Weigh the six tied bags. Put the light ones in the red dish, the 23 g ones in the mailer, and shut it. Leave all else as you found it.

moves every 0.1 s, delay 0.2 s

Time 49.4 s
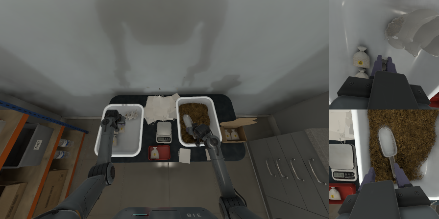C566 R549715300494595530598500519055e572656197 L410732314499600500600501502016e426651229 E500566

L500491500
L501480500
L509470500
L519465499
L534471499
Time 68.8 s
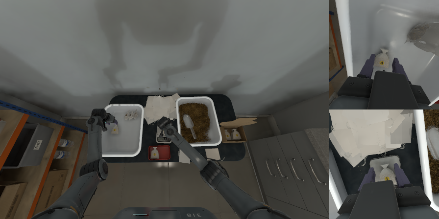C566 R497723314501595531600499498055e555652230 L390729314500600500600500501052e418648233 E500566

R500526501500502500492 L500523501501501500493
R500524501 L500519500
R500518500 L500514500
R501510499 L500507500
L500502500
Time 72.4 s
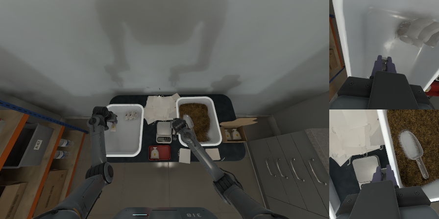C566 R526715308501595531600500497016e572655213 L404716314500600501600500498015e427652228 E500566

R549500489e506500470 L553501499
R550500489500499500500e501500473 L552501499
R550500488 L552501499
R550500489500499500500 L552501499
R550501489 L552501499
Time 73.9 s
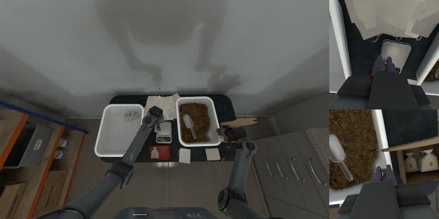C566 R607718298499595531600500502016e572656202 L487718313500600501600500498015e448651230 E500566

R544505506 L513536500e510490518
R533504505 L504531499e506491515
R521502503 L500521500500500499535e504494510
R510501500 L499510499
R503500500 L499503500
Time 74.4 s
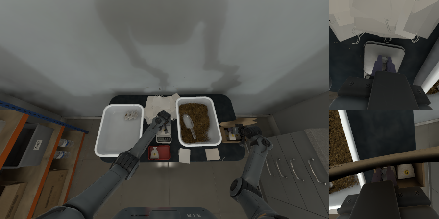C566 R631721301499595531600500502016e588651213 L497737312500600500600500498015e456645241 E500566

hold
hold
R500500500
hold
hold
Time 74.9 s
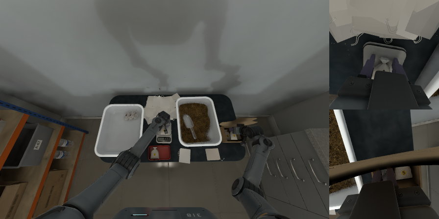C566 R632720301500595531600500501016e588651213 L497738312500600500600500498050e456645241 E500566

hold
hold
hold
hold
R500509502
R500519504
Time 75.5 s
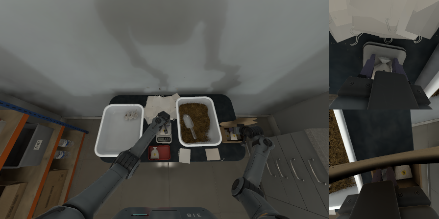C566 R632721301499595531600500501016e588651213 L497738312500600500600500498050e456645241 E500566

R500527507
R500531508500500500500
R500528505
R501520502
R501510500
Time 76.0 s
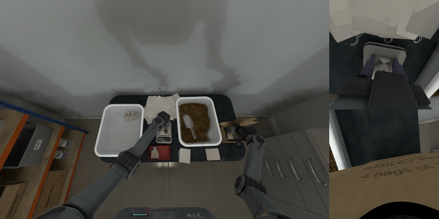C566 R631733304499595531600501502016e591650216 L497738312500600500600500498050e456645241 E500566

R500503500
hold
R499500500500500500520 L500500500500500500460
L500500500500500500460
L500500500500500500460
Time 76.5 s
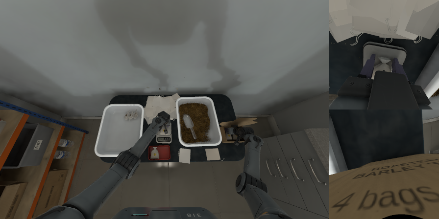C566 R632737304499595531600500501016e592649218 L497738312500600500600500498050e456645241 E500566

hold
L500500500500500500461
hold
hold
hold
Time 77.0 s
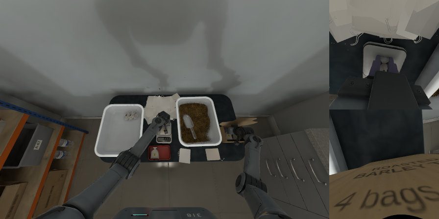C566 R631737304499595531600500501036e592649218 L497738312500600500600500498023e456645241 E500566

R500499500 L500498500
R500492499 L500491500
R500484497 L500483497
R500474495 L500478485
R500468494 L499477470499499501500
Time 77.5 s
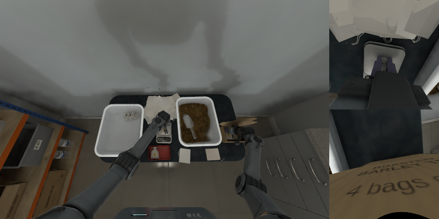C566 R631734304499595531600500501036e592649216 L497733312500600501600500498016e455646239 E500566

R501472494 L500487456
R501480496 L500499449500499500500
R500489498 L499505445500498500500
L499505446
L499504448499499500500
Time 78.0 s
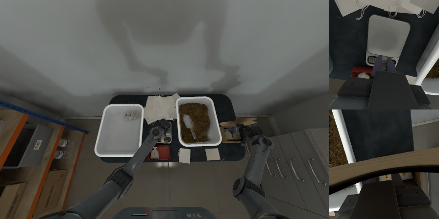C566 R632721301500595531600500501036e589651213 L497728292500600500600500500015e448654221 E500566

L500504453499499500500
L500504464
L500502476
L500501488
L500500497
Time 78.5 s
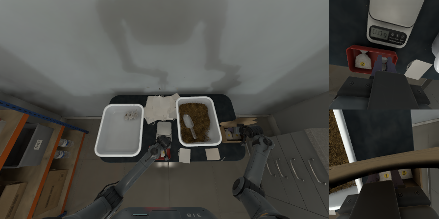C566 R632721301499595531600500501036e589651214 L497730267500600500600500502015e437656202 E500566

hold
hold
L500507500500499500500
L500515500500498500500
L500521500501498500500
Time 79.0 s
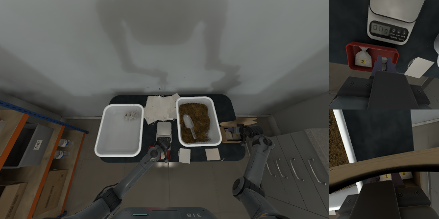C566 R632721301499595531600500501036e589651213 L497731266500600500600500503015e437657201 E500566

L500525500
L500522500
L500516500500500499521
L500508500
hold
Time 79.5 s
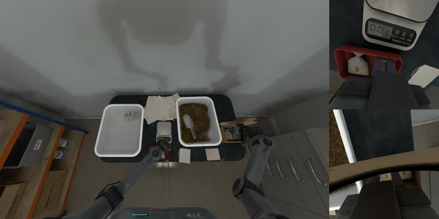C566 R632721301499595531600500501036e589651213 L497742266500600500600500504015e438656203 E500566

L500500500
hold
hold
R499500500500500500520 L500499500
R492499499 L500492500
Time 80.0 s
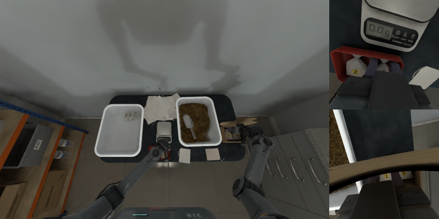C566 R632721301499595531600500501036e589651213 L497743266500600500600500504036e439656204 E500566

R481498497 L500482500
R467497495 L498470501
R457495494 L496460502500500501510
R451494493 L492457508
R449494493 L488460514501501500500
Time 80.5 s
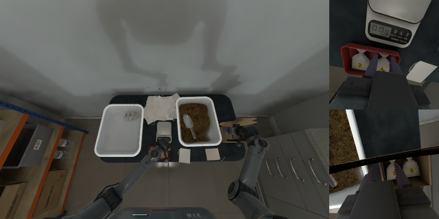C566 R621719300499595531600500501056e584653210 L497733266500600500600500504036e437657202 E500566

R447494494 L487472516505506498500
R447493496500499501490 L489484515510511497500
R450493498501497501500 L489490516512512496500
R454493501503494501500 L488490518512512496500
R459493503506489502500 L486491520512512496500
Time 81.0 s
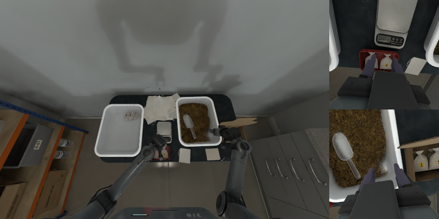C566 R593716297499595531600501502056e569656199 L491717273504599511600497493046e431656199 E500566

R463494505508486503500 L484493522512512496500
R465494506508484504500 L483493523512512496500e485497493
R465493507508484504500 L482492524512512496500e486497494
R465492508509484503500 L482492524512513495500e488497494
R465493507509484503500 L482492523512513495500e488497497
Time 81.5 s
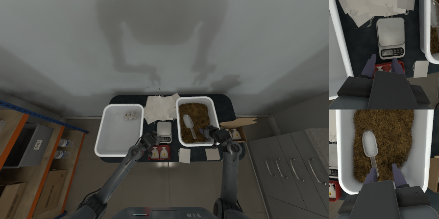C566 R571712299486590541596503526046e565656193 L482712285516594531595494469046e422655196 E500566

R466493507508485504500 L483492522512512496500e485497500
R466493508508485504500 L483492523512512496500
R467493508508485503500 L483493522511511496500
R470493506508486503500 L485493519510510496500
R478495505506489502500e498500505 L489494514508508497500
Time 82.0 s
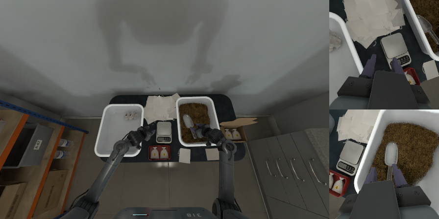C566 R550707303466581548583502556046e564656193 L471707299534582546583497445046e412652196 E500566

R485497503504493501500 L492496510506506498500
R492498502502496501500 L496498505
L499500501
hold
hold
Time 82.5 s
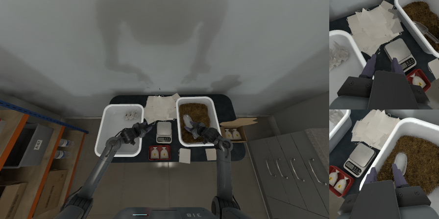C566 R542706305458577548575500566046e563656195 L468706303541577550578500437046e408651198 E500566

hold
hold
B500498500
B499493500
B497485500
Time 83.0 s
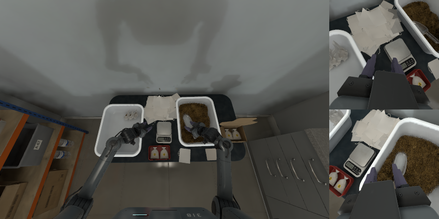C566 R543706305458577548575500566046e564656195 L468706303541577550578500437046e408651198 E500566

B496477500
B495470500
B494463500
B493457500
B492451500
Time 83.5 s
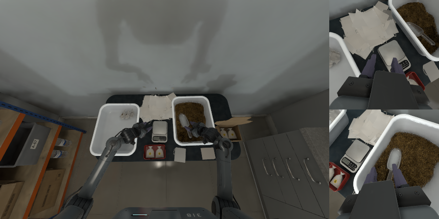C566 R545701305458577549576500565046e563652195 L470701304541577550577500437046e408647199 E500566

B490446500
L501500500 B490441500
R501500499 B489437500
B489434500
B489433500
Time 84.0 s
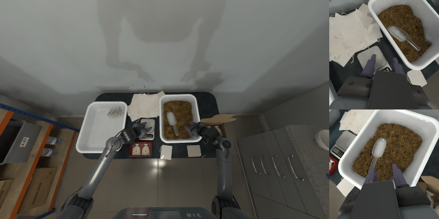C566 R551701305458577549576500566046e572651195 L476701304541577550578500437046e416646199 E500566

B489432500
B488431500
B488432500
B488433500
B489435500
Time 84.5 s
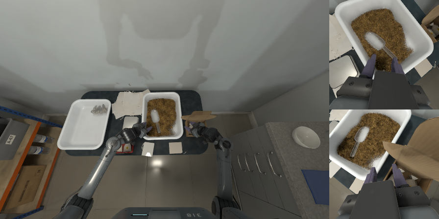C566 R548702307458577549576500565046e564653197 L473702306541577550577500437046e408648201 E500566

B490438501
B491442501
B491447500
B492453499
B493459500
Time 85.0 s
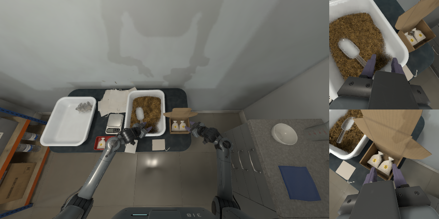C566 R548700308458577549576500565046e565650199 L473700308541577550577500437046e409645203 E500566

B494465500
B495472500
B496479500
B498487500
B499495500
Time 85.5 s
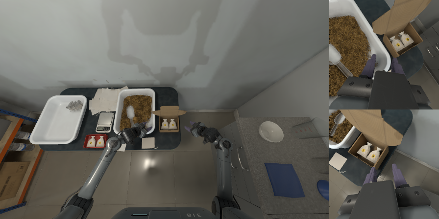C566 R546703307458577549576500565046e564653197 L471703306541577550577500437046e409648201 E500566

hold
hold
hold
hold
hold
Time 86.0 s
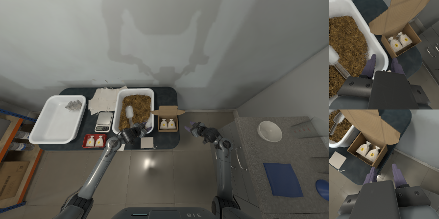C565 R544702312458577549576500565046e564652203 L469702312541577549577500436046e409647207 E500566

hold
R500498500 L500498500
R500492500e500492500 L500492500e500492500
R500485500e500484500 L500485500e500484500
R500482501e500480500 L500482500e500480500
R500485500e500484500 L500485500e500484500
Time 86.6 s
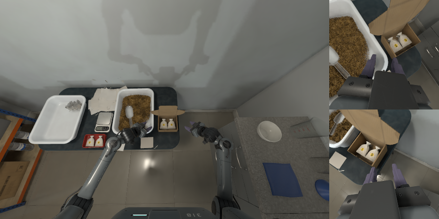C565 R544700312458577549576500565046e564649202 L470699312541577549577500436046e408644207 E500566

R500492500e500491500 L500492500e500491500
hold
hold
hold
hold
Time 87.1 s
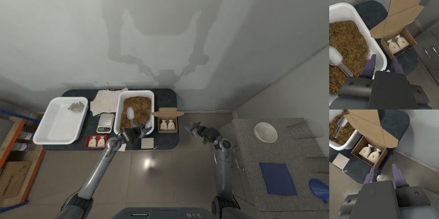C566 R545704307458577548575500566046e566654197 L470704305540577550578500437046e411649199 E500566

R499504507 L501504507
R497509516 L502509517
R496514529 L504514530
R495518538 L506519538
R494520541 L507520540
R493519538500501500500 L507519538500501500500
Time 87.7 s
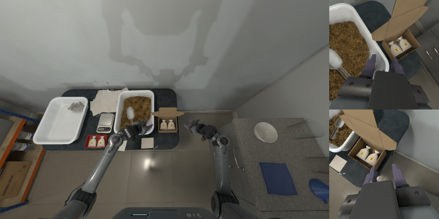C566 R544708314458577548575500566046e567654204 L471708313540577550578500437046e414650206 E500566

R489515531 L509515532
R486510523 L512510524
R484506510 L515506511
R485503498 L516503499
R489501489500502500500 L511501489500497500500
